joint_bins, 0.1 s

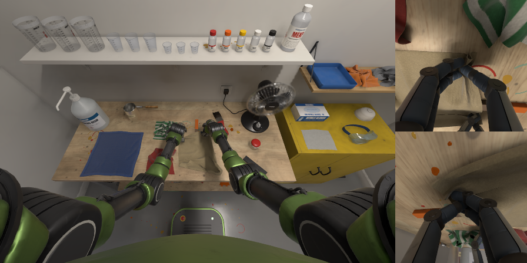R joints -14 22 51 0 -24 -153, 660 -38 916, 13 34 -93, -99 13 -9, 0, tips 0 8 140, 12 -7 142, -12 -6 143. L joints -13 16 64 -13 -42 -159, 611 111 918, 0 -1 -100, 100 1 0, 0, tips 0 7 145, 12 -3 147, -12 -4 147. Torso joints 845. Base. Head 0 58. Camera 102 0 1836, 53 0 -85, 0 -100 0

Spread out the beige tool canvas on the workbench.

130 128 127 131 128 124 0 128 130 126 128 126 127 128 126 127 128 128 128 128 128 128 0 128 128 128 128 128 128 128 128 128 128 128 128 128 128 128
